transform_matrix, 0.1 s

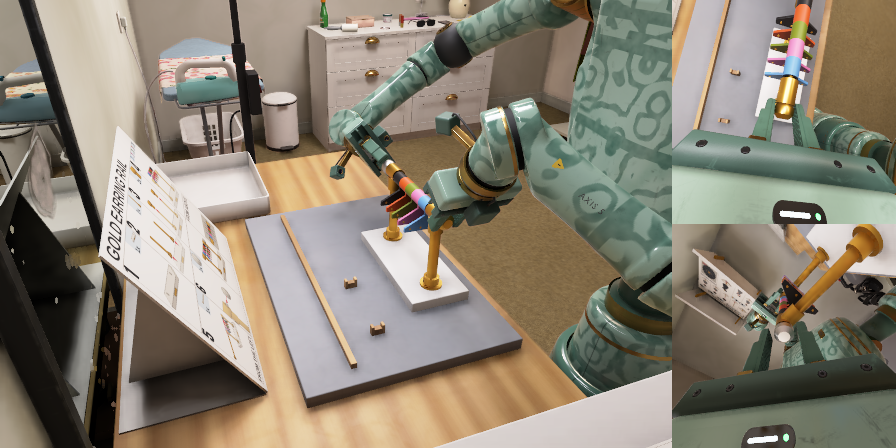R 367 -300 1012, 3 100 0, -57 2 -82, 35. L 373 -83 1015, -1 -58 -81, -100 3 0, 24. Base. Camera 732 465 1387, -28 -81 -51, -94 34 -2
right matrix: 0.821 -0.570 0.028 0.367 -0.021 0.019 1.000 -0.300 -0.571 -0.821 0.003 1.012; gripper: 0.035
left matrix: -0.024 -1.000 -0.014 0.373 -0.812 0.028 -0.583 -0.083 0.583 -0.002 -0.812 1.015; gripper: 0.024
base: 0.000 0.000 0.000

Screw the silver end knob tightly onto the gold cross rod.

right matrix: 0.993 -0.115 0.028 0.367 -0.028 0.003 1.000 -0.301 -0.115 -0.993 0.000 1.011
left matrix: -0.024 -1.000 -0.015 0.373 -0.810 0.028 -0.585 -0.083 0.585 -0.002 -0.811 1.015; gripper: 0.015
